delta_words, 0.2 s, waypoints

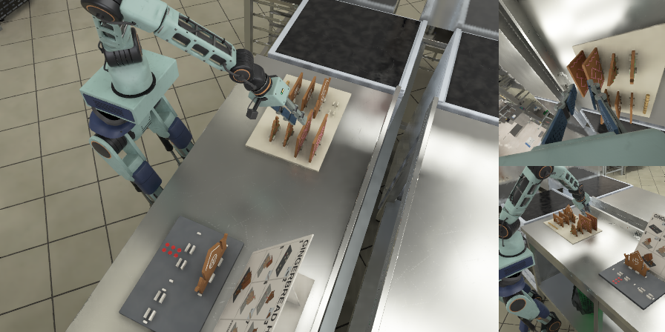R 145 914 820, 59 80 7, -74 51 44, 28. Base. Camera 1092, 0 82 57, 100 0 0

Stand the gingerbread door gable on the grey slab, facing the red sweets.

R right 25 down 2 away 43 tipaway 8 ccw 3 tipleft 2 B500500500
